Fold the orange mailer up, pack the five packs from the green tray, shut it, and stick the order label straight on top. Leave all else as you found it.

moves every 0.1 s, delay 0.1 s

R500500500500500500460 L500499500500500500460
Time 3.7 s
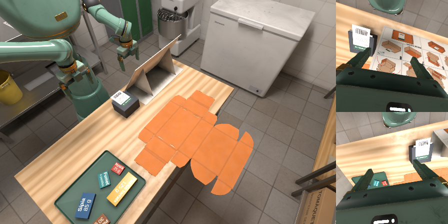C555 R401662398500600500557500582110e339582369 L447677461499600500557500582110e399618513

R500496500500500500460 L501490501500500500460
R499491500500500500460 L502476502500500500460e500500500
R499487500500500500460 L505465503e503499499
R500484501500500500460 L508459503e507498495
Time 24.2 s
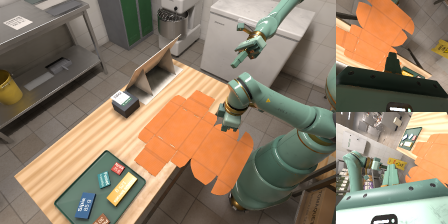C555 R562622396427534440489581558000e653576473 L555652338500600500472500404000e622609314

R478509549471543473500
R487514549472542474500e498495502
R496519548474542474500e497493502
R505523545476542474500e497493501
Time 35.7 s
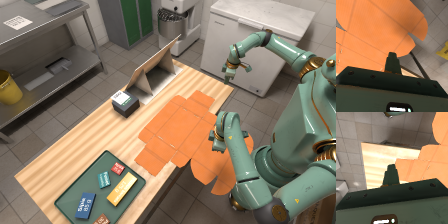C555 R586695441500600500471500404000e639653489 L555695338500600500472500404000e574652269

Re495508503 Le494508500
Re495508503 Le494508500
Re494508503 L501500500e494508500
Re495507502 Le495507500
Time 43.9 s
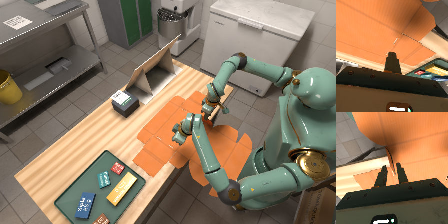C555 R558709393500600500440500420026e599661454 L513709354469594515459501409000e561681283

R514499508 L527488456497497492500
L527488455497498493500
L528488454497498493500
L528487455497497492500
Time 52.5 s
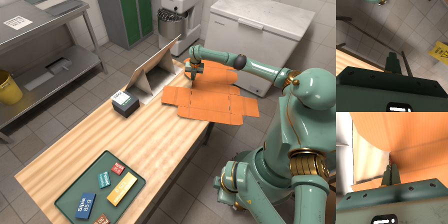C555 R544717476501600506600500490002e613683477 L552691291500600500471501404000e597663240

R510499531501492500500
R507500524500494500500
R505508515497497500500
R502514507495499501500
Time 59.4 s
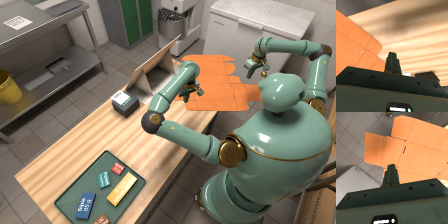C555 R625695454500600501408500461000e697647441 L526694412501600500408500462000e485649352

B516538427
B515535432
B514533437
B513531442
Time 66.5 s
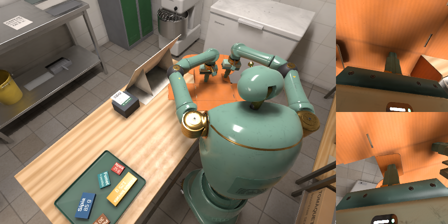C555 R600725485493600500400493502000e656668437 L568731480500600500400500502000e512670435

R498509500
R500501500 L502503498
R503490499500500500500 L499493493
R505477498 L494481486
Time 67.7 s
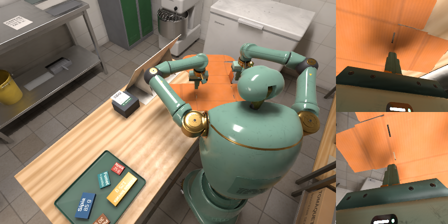C555 R615713463500600501400500502000e682655428 L544721450501600501400501502000e477662415

R523513454 L463499457
R521514454 L466501459
R519515455 L474508468
R518515458 L483514479
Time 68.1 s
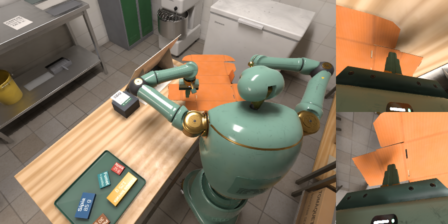C555 R625719441500600501400500502000e695656420 L528722431501600501400501502000e463665398

R516513464 L491511489
R513511470
R508506482
hold
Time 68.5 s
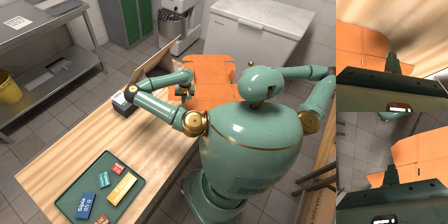C555 R631724429500600501400500502000e702658415 L526724429500600500400500502000e461666395

hold
R500500499
R500501499 L500501499
R502510498 L501508497
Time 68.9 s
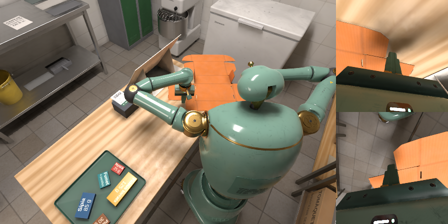C555 R631724429500600500400500502000e702658415 L526724429500600500400500502000e461666395

R503519497 L501516496
R502519497 L501516497
R499514499 L502510498
R497508499 L503505499
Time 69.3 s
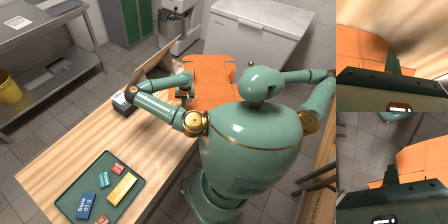C555 R632731428500600500400500502000e702663416 L526730428500600500400500502000e461669396

R496503500 L504502500
R496501500 L504501500
R497500500 L504500499
R498500499
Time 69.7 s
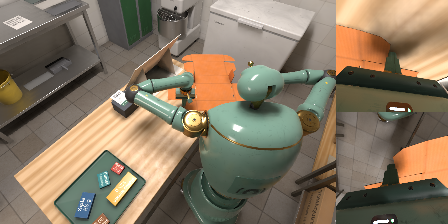C555 R630733428500600500400500502000e701663418 L528731428500600500400500502000e462669398

hold
hold
R497489500500500508500 L504494499500500492500
R495480500501500515500 L506486499500500485500
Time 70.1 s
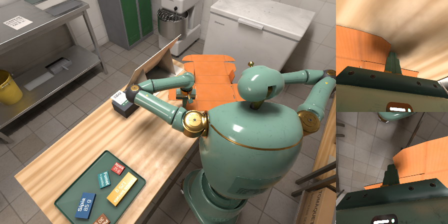C555 R630732428499600500400499502000e703664416 L528731428500600500400500502000e461670396

R493477499501500518500 L508481498500500481500
R491480499500500519500 L509481498499501481500
R488483500500500519500 L512484499500501481500
R486486500500501518500 L515486499500500481500
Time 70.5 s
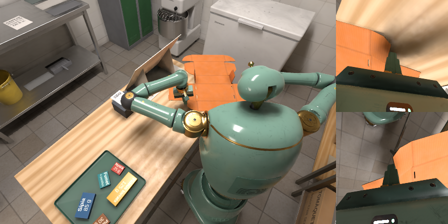C555 R627722428470595501405470502000e713667406 L531723428530595500405530502000e456672385

R481489500500501514500 L520488499500500486500
R478491500501500508500 L523490500500500492500
R476493500501500500500 L524493500500500500500
R475495500500500494500 L525495499500500506500
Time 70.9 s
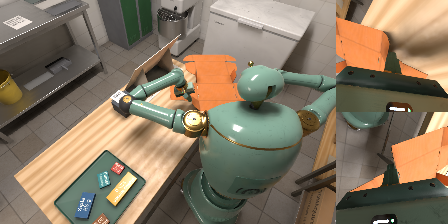C555 R619719428458591501409458502000e711668409 L539719427542591499409542501000e457671388

R474498501499500490500 L526498499500500510500
R474501501499500487500 L527501499501500512500
R474506500500500486500 L527507499501500514500
R475512500500500485500 L525513499500500515500
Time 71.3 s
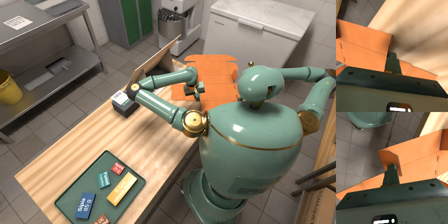C555 R608719429474597500403474502000e691659424 L551719427526596500404526502000e469665407

R481516500500500486500 L519516500500500514500
R487516500500500488500 L514517500501500512500
R492515499500500490500 L509515499501500510500
R495513499501500492500 L505513499500500509500
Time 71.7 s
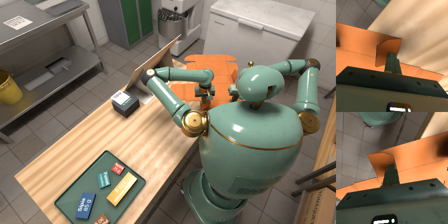C555 R600726429494600500400494502000e673655431 L558726427506600500400506502000e485660421

R497508500501500495500 L502508499
R499501500 L500501499
R502489500 L498491499
R505475501499499501540 L496480499
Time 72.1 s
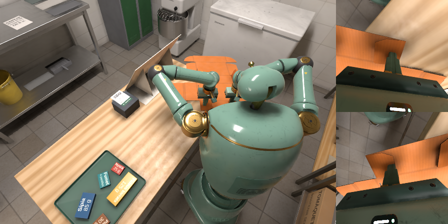C555 R599727429501600500400501503000e670653431 L559728427500600500400500502000e487659422

R504463509500499501540 L494469499
R499461520500500501540 L492464498500500500532
R487476533500500500540 L487466496501500500500
R475495541500500500538 L482473493502500500500
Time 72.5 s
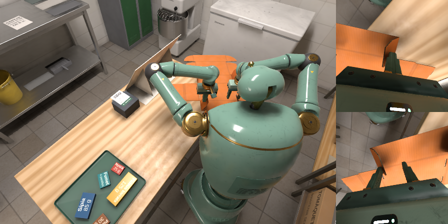C555 R600713435499600500400499502072e670646429 L556715427500600501400500502015e483650416

R470508542 L478486490502500500500
R472514539 L480496489502500500500
R482523526 L488499492
R492528512 L496499497
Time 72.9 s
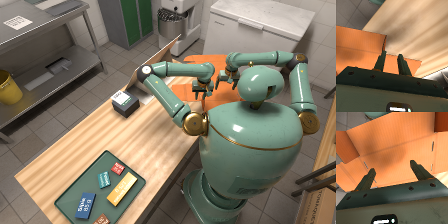C555 R588717452500600499400500502096e657653434 L547710423501600504400501502032e475649409

R498520504 L500499499500500501500
L500500500
hold
R500500499
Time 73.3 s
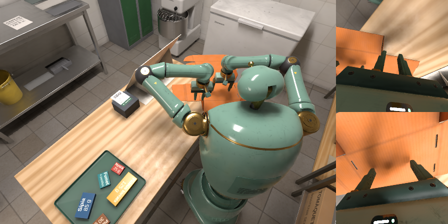C555 R587723454500600500400500502096e656656435 L547710423500600504400500502032e475649409

hold
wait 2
R500500500
hold
hold
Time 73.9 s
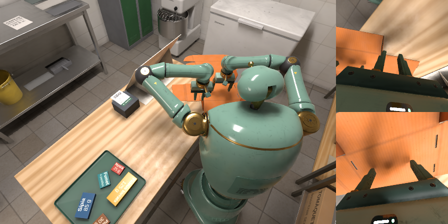C555 R587723454500600500400500502096e656656435 L547710423500600504400500502032e475649409

hold
L509508500500499500500
L518516500500498500500
L520520500500497500500
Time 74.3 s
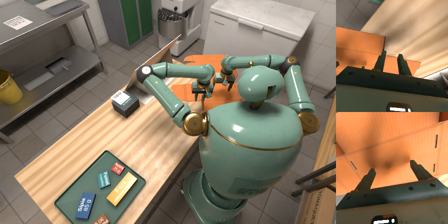C555 R587723454500600500400500502096e656656435 L551713423500600504400500500032e479650412

L516523500
L507530500
L498534500
L496500502500500500500
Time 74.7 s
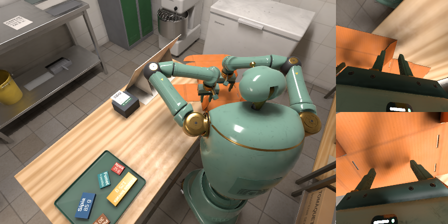C555 R587724455500600500400500502096e656657435 L556721423502600503400502498032e483654418

L502476502501500498503
hold
hold
L499500501
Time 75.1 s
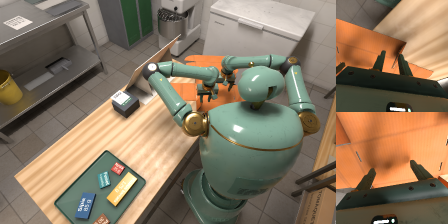C555 R587724454500600500400500502096e656656435 L557715424504600504400504498035e483650416

hold
L498496498
L491492499
L485490501500502501500
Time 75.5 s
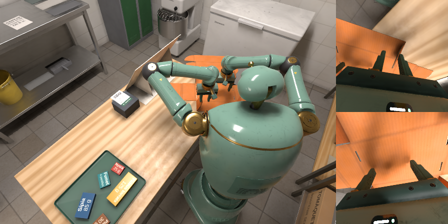C555 R587723454500600500400500502096e656656435 L555713423503600504400504498035e481650414

L482493500500505502500
L481496500500506503500
L483499500500505503500
L488500500499504502500
